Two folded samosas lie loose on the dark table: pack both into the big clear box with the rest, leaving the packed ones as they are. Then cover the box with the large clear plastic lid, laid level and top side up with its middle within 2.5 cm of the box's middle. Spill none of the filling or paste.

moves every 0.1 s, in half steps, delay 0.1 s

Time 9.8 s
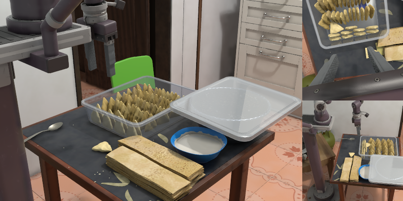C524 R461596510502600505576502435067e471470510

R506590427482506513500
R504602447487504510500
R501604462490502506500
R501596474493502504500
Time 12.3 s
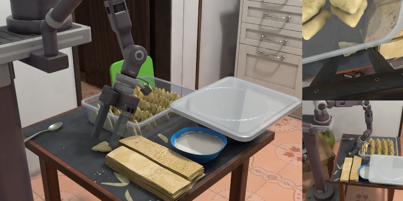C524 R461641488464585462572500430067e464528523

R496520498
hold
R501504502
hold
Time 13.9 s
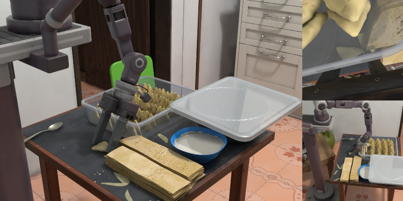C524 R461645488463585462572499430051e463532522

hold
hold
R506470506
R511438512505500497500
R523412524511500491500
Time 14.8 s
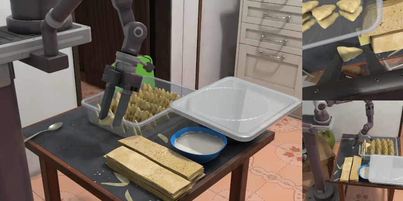C524 R468625495473592473572501431049e464507524

R562484571537496465500
R552502558531498470500
R541508543524498477500
R528512528516498484500
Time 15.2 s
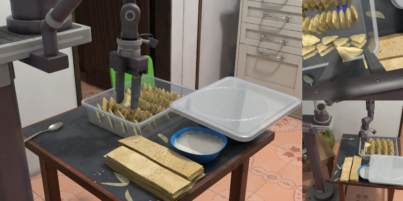C524 R480621509496600497574501432049e475494518

R519512521510500490500
R511508515506500494500
R504502507503500498500
hold
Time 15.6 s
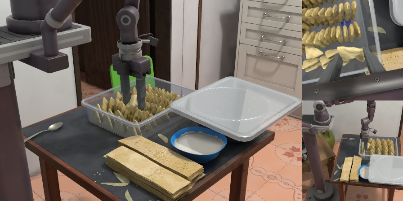C524 R484623513505600505574499433049e488495511

hold
hold
R500528500
R501554502
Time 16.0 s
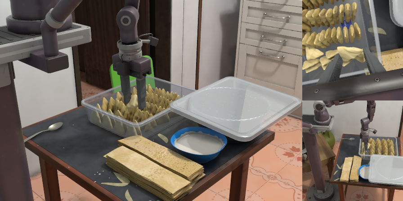C524 R484623513505600505574500433049e489495511

R501568502
R501564502
R501554502
R501538502500500500507
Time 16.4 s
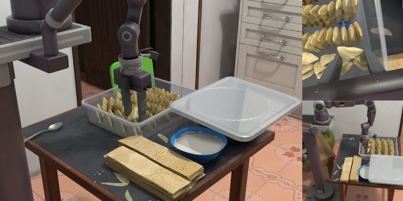C524 R484635513505600505574500433049e491508511

R501520502
hold
hold
hold
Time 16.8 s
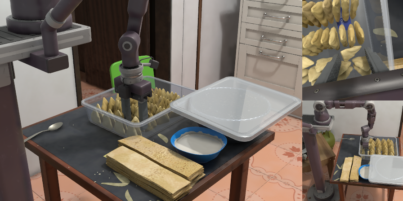C524 R484640514505600505574500433056e491513511

hold
R500470500e502470499
R501438497e499438498
R504412491501496497500e494412497
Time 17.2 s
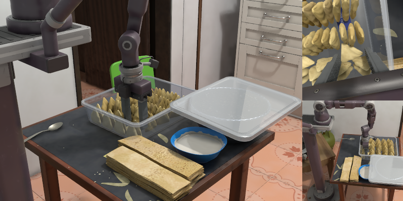C524 R484636514505600505574500433056e491507511

R511404482498492492500e487404494
R532420460494478478500e496428489
R553450439490462462486
R564480431489452453500
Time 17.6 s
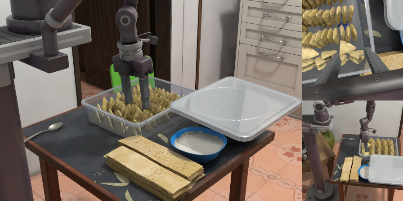C524 R487621510512599504579493439056e490494509

R566500434489450446500
R565510437489450442500
R563510441487452438500
R562506443483452436500
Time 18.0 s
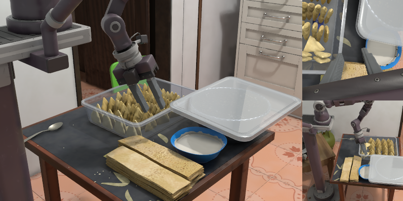C524 R500619496544590507586460470042e490504511

R559502447482454434500
R556498453482460434500
R553494460482464434500
R547490470484470440500
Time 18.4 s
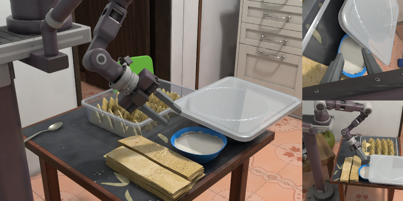C524 R513620485575564517564423502042e478534516

R543490478486476448500
R540496489491486461500
R535500496495492475500
R522502499497496488500
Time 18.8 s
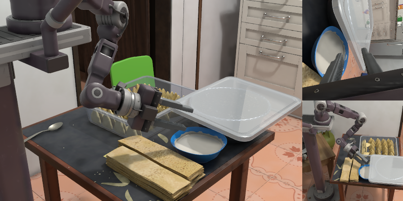C524 R523618481590534527529406519042e470556509

hold
hold
hold
R519506505
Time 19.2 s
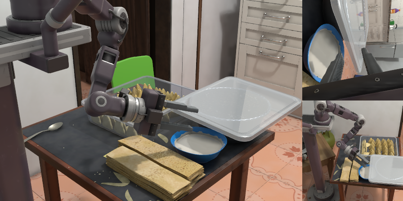C524 R525618481591531528526406520042e470557508

R539514512
R550516515
R547516514
R539514512
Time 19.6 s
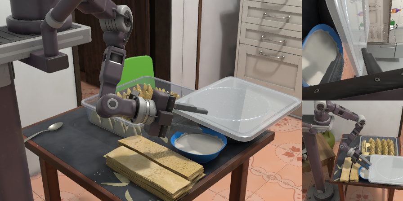C524 R533621483591531528526405520042e473556507

R529510511
R516504507
hold
R500500500
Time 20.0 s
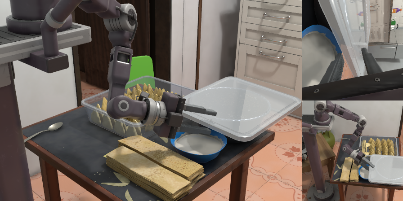C524 R538623485591531528526405520042e476555506

R499500498500500500460
R500500500500500500460
R500500500500500500460
hold
R500500500500500500474
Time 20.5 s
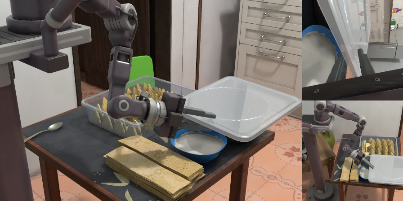C524 R538622485591530528526405520025e476555506

hold
hold
R499506498496500505500
hold
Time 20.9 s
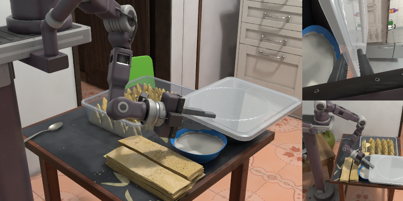C524 R538622485592528528524405518023e476556506

hold
hold
hold
hold
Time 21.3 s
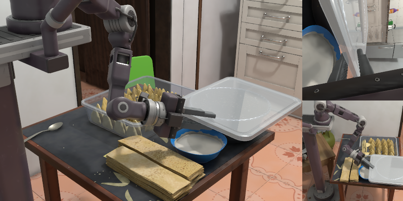C524 R538622485592528528524405518023e476556506

R500488500498500501500e494490510
R500466500499500498500
R502444503500502493500
R505432504503502489500
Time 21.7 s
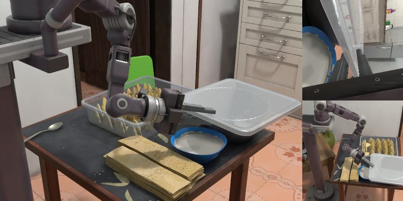C524 R538617485592526528521404517019e475555507

R506432503504500491500
R506438503501500495500
R504450502
R501462502
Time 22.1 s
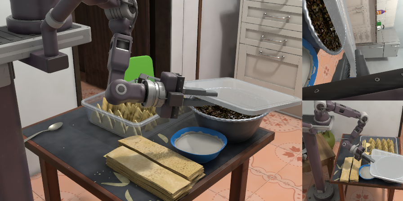C524 R539604486594520528516402515014e476549510

R500478500
R501492502501500497500
hold
R500500500
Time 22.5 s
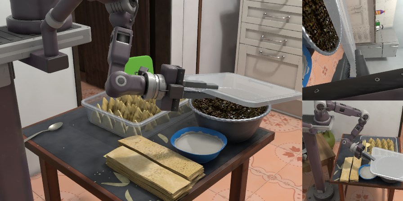C524 R539600486594519528515402515013e477545512

hold
hold
hold
R500500500502500499500
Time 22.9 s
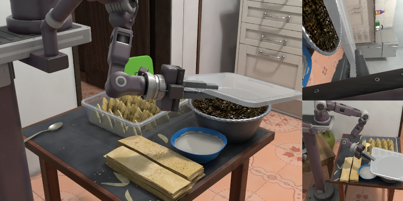C524 R539600486594519528515402515013e477545512

hold
hold
hold
hold
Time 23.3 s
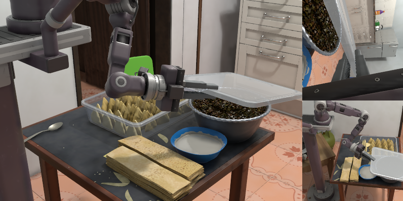C524 R539600486594519528515402515013e477545512

hold
hold
hold
hold
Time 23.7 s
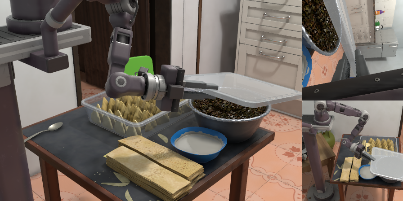C524 R539600486594519528515402515013e477545512

hold
R495480503
R488458507502500496500
R476438514506500494500e481468523
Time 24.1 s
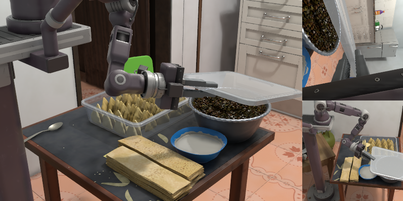C524 R538598486594519528515402515013e477545512

R462428522507500492500e455468533
R445428532510500490500e414474543
R428434539511500487500e391480543
R417446544511498487500e376480537
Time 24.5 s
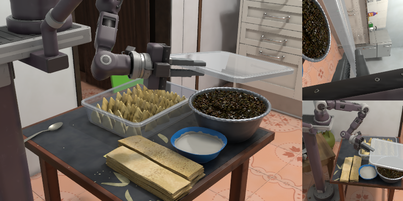C524 R527582492595512529510401509013e461536521

R410456548511498487500e382474527
R405466551510498490500e375470519
R404474549509498492500e388462510
R401484548506498494500
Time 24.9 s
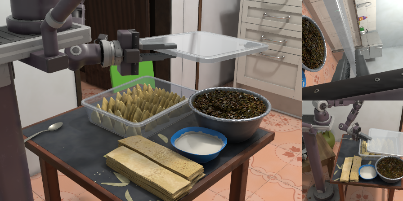C524 R508574502595504530503400503013e437530526

R402490546502498496500
R400496547500496500500e439458498
R402500546497496502500e450458497
R409506539494496506500e455462494
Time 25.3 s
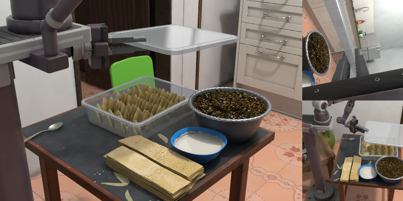C524 R487573511595504531503400504013e424521526

R418510534491496508500e461464493
R433512525490494510500e483472498
R447514517488496511500e504480502
R465512511489496509500e508486502
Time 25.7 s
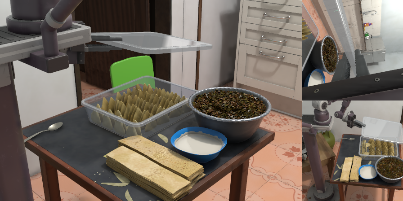C524 R473576517594514533510401512013e420514525

R478510506492498507500
R489506502
R496502500498500501500
hold
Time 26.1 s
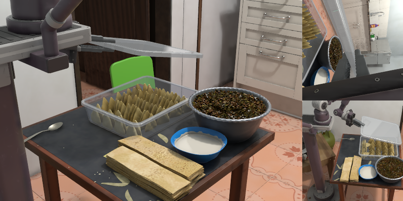C524 R470577517593518533514402516013e420513525

hold
R501514502
R501528502
R501540502
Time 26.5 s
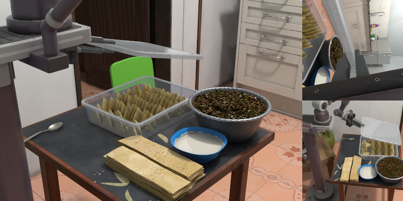C524 R470579518593518533513402516013e420513525

R501544502
R501546502500502500500
R500546500
R500544500
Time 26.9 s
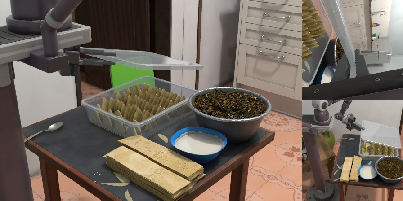C524 R470588518593518532513402516013e419522525

R500542500
R501540502
R501538502
R501536502502502499500
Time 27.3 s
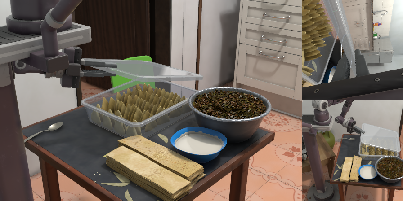C524 R470598518593518532513402516013e419531523

R500534500
R500532500
R500530500
R500530500
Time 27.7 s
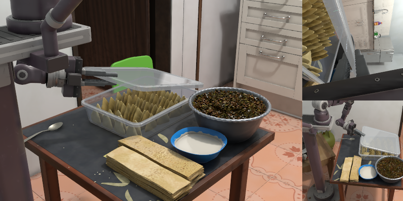C524 R471604518594517531513402516013e418537521

R499532498
R495536496498500504500
R492538491496500505500e508524493
R488544486493500508500e518526494
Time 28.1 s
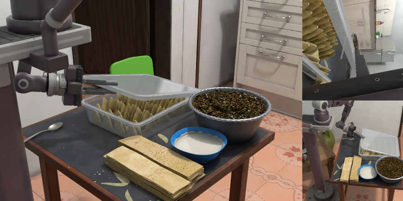C524 R470611518593518530514402516014e418541519

R485548483490498510500e523524496
R488544486486500512500e520514498
R492534491487500514500
R494520494
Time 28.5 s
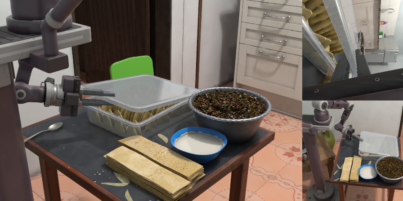C524 R468618515593521530516403519017e421549517

hold
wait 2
R500504500493500508511
hold
hold
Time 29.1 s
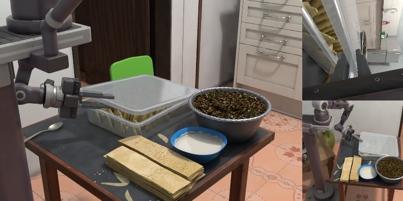C524 R467620515593523530517404520017e421550516

hold
hold
hold
R496500498
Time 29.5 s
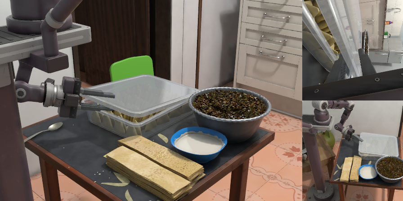C524 R467620514592526530520405522028e421548517

R493502492498500501500
R490504487
R488504486
R488506486
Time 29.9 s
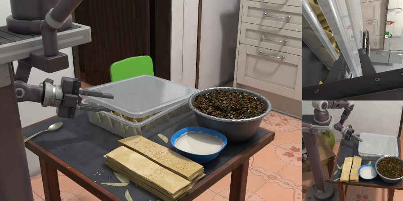C524 R466621513592527529521405523028e421548517

R488510486
R488512486
R488514486
R483510482
